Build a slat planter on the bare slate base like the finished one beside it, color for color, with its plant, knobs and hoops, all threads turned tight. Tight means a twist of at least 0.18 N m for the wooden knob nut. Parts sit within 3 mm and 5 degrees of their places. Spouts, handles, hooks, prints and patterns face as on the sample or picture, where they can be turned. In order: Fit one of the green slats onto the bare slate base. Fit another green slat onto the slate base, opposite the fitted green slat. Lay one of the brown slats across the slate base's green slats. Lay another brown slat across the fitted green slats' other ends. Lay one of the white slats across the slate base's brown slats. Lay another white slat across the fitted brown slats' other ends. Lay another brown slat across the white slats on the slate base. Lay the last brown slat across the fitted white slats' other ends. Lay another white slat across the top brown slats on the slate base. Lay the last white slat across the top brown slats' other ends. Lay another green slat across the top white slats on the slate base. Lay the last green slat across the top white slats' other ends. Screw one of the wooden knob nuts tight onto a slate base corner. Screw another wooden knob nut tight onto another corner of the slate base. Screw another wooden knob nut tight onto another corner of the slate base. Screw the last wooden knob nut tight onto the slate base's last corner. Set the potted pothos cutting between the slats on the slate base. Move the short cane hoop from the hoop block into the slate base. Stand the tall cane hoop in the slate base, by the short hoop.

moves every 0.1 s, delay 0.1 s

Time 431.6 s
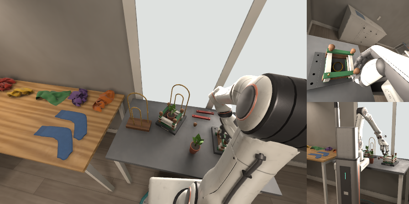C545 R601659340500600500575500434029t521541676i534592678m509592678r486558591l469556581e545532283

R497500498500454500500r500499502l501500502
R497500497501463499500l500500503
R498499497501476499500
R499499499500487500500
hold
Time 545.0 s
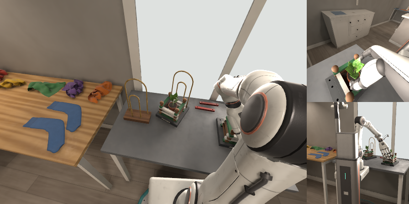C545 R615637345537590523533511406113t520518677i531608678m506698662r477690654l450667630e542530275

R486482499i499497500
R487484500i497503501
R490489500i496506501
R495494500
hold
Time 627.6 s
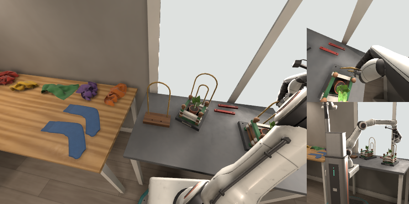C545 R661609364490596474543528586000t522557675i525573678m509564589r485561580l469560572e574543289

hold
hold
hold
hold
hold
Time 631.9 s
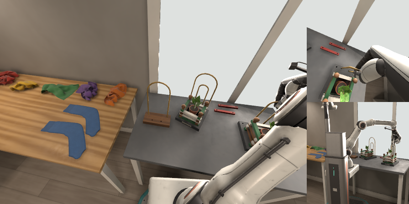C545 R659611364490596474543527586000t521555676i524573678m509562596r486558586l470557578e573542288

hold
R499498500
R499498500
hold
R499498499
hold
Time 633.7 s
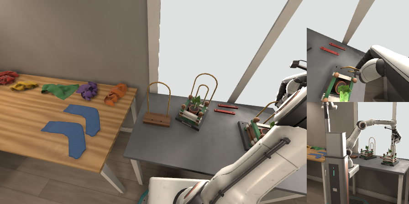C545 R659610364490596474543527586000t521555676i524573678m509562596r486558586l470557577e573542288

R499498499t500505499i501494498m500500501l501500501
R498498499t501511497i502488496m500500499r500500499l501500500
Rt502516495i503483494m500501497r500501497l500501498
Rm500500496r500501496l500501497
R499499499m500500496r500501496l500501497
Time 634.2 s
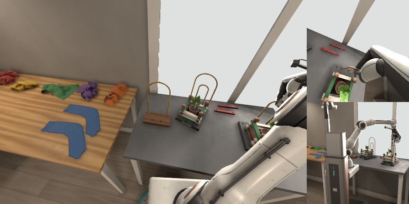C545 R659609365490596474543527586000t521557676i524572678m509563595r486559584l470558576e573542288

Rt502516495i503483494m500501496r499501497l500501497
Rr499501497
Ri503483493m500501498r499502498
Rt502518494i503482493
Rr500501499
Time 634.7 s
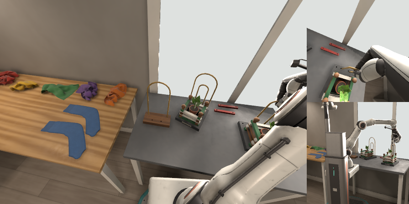C545 R659609364490596474543527586000t522556676i525571678m509564590r485560580l469559573e573542288

Ri502482493m500500499
hold
hold
R499499500
R499499500500499500500
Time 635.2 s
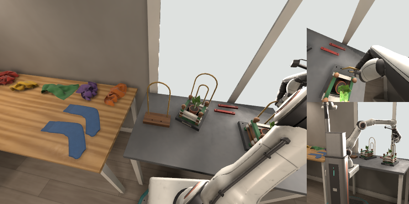C545 R659609364490596474543527586000t522557676i525572678m509564589r486561580l469559573e573542288

R498499501500498500500
R498499501500497500500
R498499502500497500500
R498500502500498500500
R498499501500498500500
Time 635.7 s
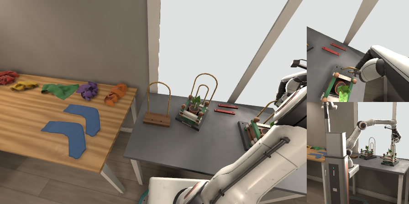C545 R659609366491596474539528588000t522557676i525572678m509564589r486561580l469559573e574543289

R498499500
hold
hold
hold
hold
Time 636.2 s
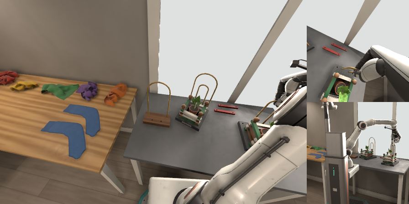C545 R659609366491596473538528588000t522557676i525572678m509564589r486561580l469559573e574543289

hold
hold
hold
hold
hold
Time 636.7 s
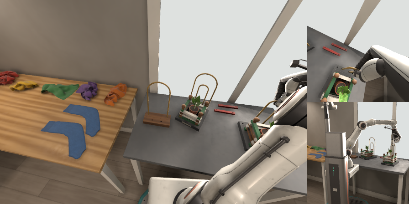C545 R659609366491596473538528588000t522557676i525572678m509564589r486561580l469559573e574543289

hold
R498498500
R497498500
R497498500500501500500
R497499499
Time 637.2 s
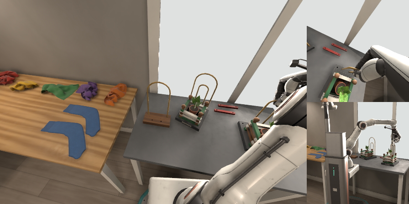C545 R658609366491596473538528588000t522557676i525572678m509564589r486561580l469559573e574543289

R498499499500501500500
R498499500
hold
hold
hold
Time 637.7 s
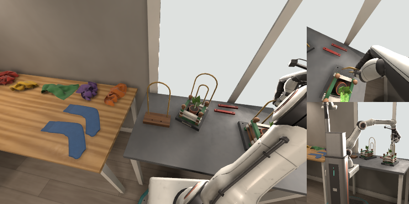C545 R658609366491596473539528588000t522557676i525572678m509564589r486561580l469559573e573543289

hold
hold
hold
hold
hold
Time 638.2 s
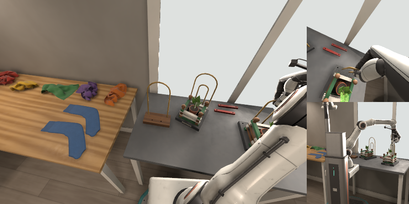C545 R658609366491596473539528588000t522557676i525572678m509564589r486561580l469559573e573543289

R500499499
hold
R500499499501501499500
R500499499
R499499499500500500500
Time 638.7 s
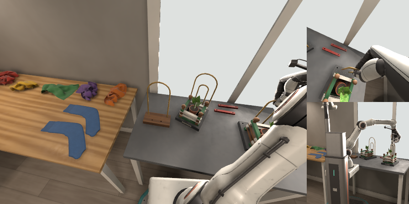C545 R658609366491596474540527588000t522557676i525572678m509564589r486561580l469559573e573542289

hold
hold
hold
hold
hold
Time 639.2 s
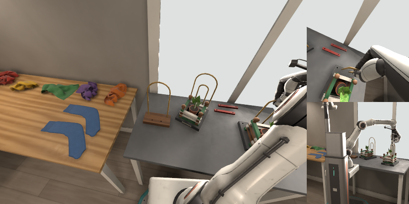C545 R658609366491596474540527587000t522557676i525572678m509564589r486561580l469559573e573543289

hold
hold
hold
hold
R500499499
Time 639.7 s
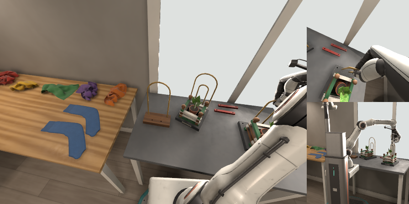C545 R658609366491596474540527587000t522557676i525572678m509564589r486561580l469559573e573543289

R500500499
hold
R499500500
R499500500
R499501499
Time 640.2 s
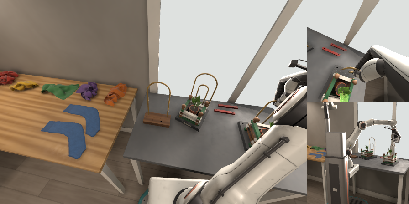C545 R658610366491596474540527587000t522557676i525572678m509564589r486561580l469559573e573543289

hold
R499500499
R499500499
R499501499
hold
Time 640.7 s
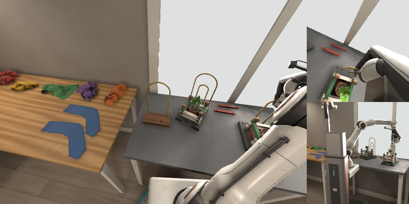C545 R658610366491596474540528587000t522557676i525572678m509564589r486561580l469559573e573543289

R500500500
hold
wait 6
R498500499
hold
R499500499t501516495i501485494
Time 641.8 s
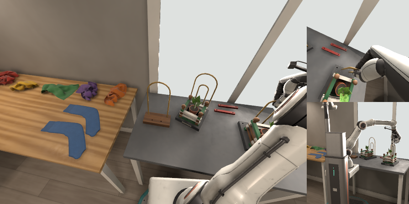C545 R658611366491596474540527587000t522557676i525572678m509564589r486561580l469559573e573543289

R499500499
R499501498t502517494i502484493m500500501
Rt502517494
R499500499
Rm500500499
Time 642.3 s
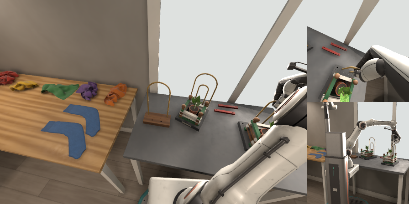C545 R658612366491596474540527588000t521558676i524573678m509564590r486561580l469559573e573543289

Rm500500499
hold
Rl500501499
Rt502513495i503486495m500501498r500501498l500501498
Rt501505498i501494498m500501496r500501497l500501497
Rt501501499i501498499m500501500r500501499l501500500
Rt500500499i500498499m500499505r500499503l501498503
Rm500498507r500498506l501498505
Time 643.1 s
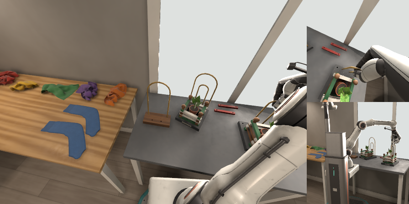C545 R658612366491596474540527587000t521557676i524574678m509565587r486562578l468560571e573543289

Rm500498506r500498505l501498505
R499499500m500499504r500499504
R500499502m500500503l501499502
R500499503m500500502
R500499503l501500501
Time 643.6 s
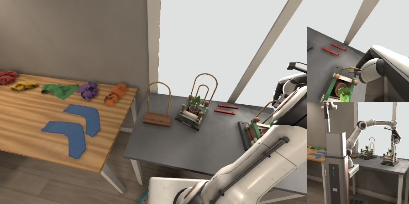C545 R659612367491596474540528587000t521556675i524574678m509563595r486559585l469557577e574543289

R500498504r500499501
R501499505
R501500506
R501500506m500500501
R501499505
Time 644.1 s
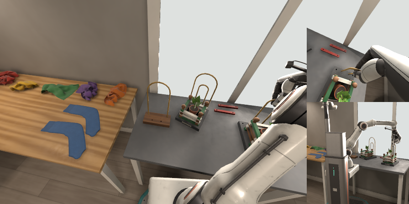C545 R659612369491596474540528588000t521556675i524574678m509562596r486558586l470557578e575545291

R501499505
R501499506
R500500506
R500500505
R500499503
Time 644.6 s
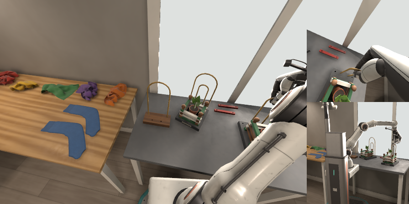C545 R660612373491596474540528587000t521556675i524574678m509562597r486558586l470557578e577547293

R500499502
R500499502
hold
Rt500503500
R499499499
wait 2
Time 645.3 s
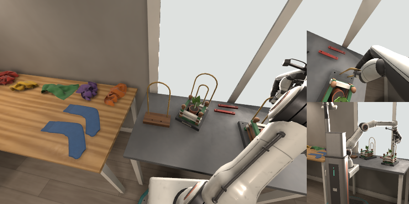C545 R661613375491596474540527587000t521556676i524574678m509562597r486558586l470557578e578548295

Rt501502499
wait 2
Ri500497499
R499499498
R498499496
R498498495
R497498494
R497499493
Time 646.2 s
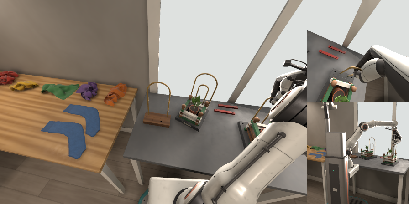C545 R661613373491596474540527588000t521556676i524574678m509562597r486558586l470557578e577547294

R497499492
R497498492
R497499492
R497499492
R497499493
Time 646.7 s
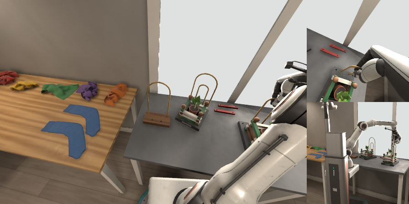C545 R659613369491596474540527588000t521556676i524574678m509562597r486558586l470557578e575545291

R498499494
R498499494
R497499495
R497499496
R498500496
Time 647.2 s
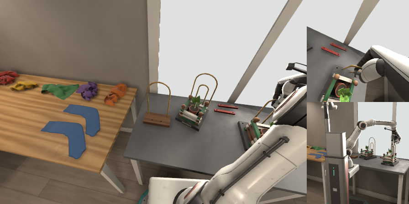C545 R658613367491596474540527588000t521556676i524574678m509562597r486558586l470557578e574543289

R499501496
R499501497
R499501499
hold
R499501500
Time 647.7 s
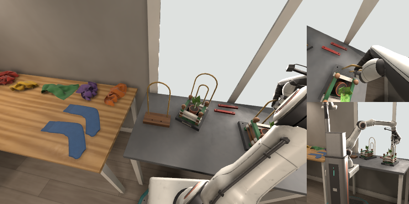C545 R658614366491596474540527587000t521556676i524574678m509562597r486558586l470557578e573542288

hold
R498500499
hold
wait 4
R499498498
R499498497
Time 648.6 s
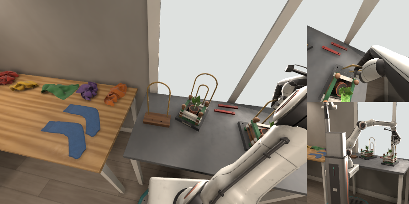C545 R658614366491596474540527587000t521556676i524574678m509562597r486558586l470557578e573542288

R499497497
R498497497
R498497497
R498498496
R498498496
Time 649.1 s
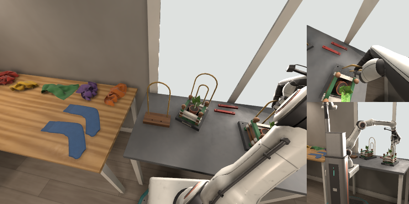C545 R658613364491596474540527588000t521556676i524574678m509562597r486558586l470557578e572542288

R498498496
R498498495
R498498494
R498499494
R498499494
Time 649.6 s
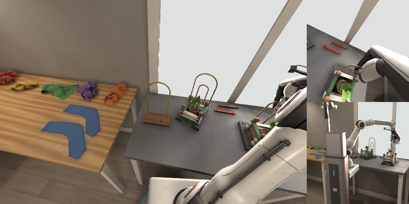C545 R657613362491596474540527588000t521556676i524574678m509562597r486558586l470557578e571541286

R497499494
R497498495
R498499496
R499500497
R499499498
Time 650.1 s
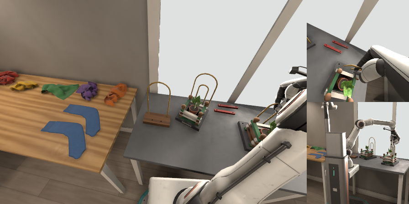C545 R657613360491596474540527588000t521556676i524574678m509562597r486558586l470557578e570539285

hold
hold
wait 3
Rt501501500i501499500l501500501
R500499500t500497500i500504500m500499504r500500503l500499502
R501499501t500492500i499510500m500499507l501499506
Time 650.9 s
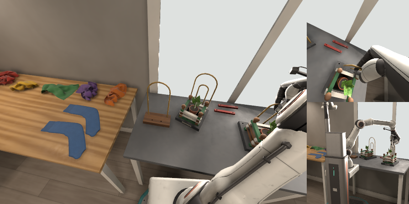C545 R657613359491596474540527587000t521556676i524574678m509562597r486558586l470557578e570539284

R501499502t500491500i498511500m500500508l500499506
R500498502502499500500r499500503l501499504
R499497503503498499500t500498501r499500503
R499495503504498499500l500500501
R499494503504497499500r500500502
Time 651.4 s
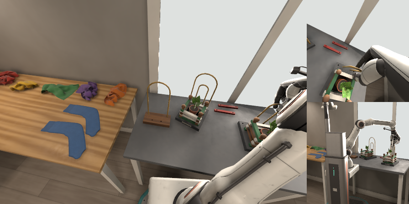C545 R657612361492597476539525589006t521547676i522585678m509562606r486558591l470555584e570540285

R500492503505497498500r500499502
R499491504506497498500
R499491503506497499500
R499493503505496499500
R500493503505496499500
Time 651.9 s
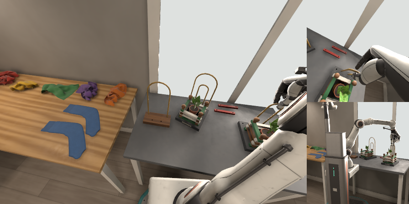C545 R658608364496599486533515593005t521548677i522585678m509562606r486557593l469556585e569538283

R499492503505497499500
R499492503505497499500
R499492502505497499500
R499493501504498499500t500501500
R499494500503499499500
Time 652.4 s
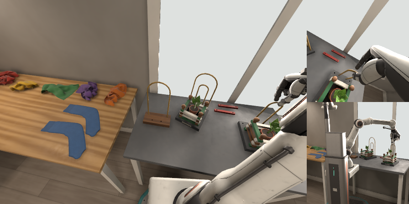C545 R658605366498600494527506596005t521548677i522585678m509562606r486557593l469556585e568538281

R499496500502499500500
R499498499501499500500
R499499499
hold
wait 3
Rt500505500i500496500
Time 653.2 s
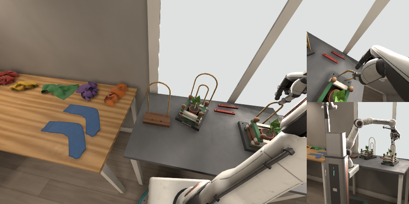C545 R658603366499600497526504596004t521548677i522585678m509562606r486557593l469556585e567537280

R499500500
R499501499t500505500i500496500
R499501499t500505500i501495500
R499500499t500505500
Rt500505500i501495500
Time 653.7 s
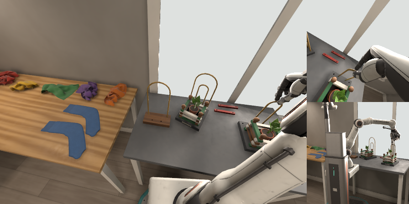C545 R658604366499600497526504596000t521555677i523580679m509562606r486557593l469556585e567537280

Rt501506498i501494498m500500499
Rt501510496i502489496m500500496r500500497l501500497
Rt501505497i501494497
Rt500505499i500495499m500500497r500501497l501501497
Ri500495499
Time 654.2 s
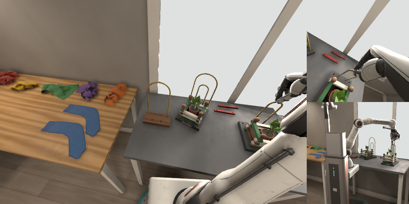C545 R658604366499600497526504596000t522560675i524574677m509562602r486557591l470556582e567537280

Rm500500498r500501499l500500499
Rr500500499l500500499
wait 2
R499501500
hold
R499502499
R499503499
R499503499m500500501
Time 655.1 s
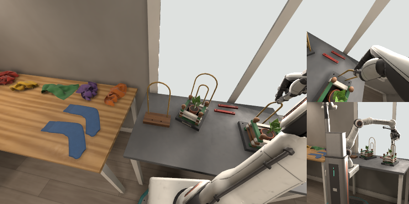C545 R658604366499600497526504596000t521560676i524574678m509562600r486558589l469556581e567537280

R499503500
hold
R500502499
R500502499
hold
hold
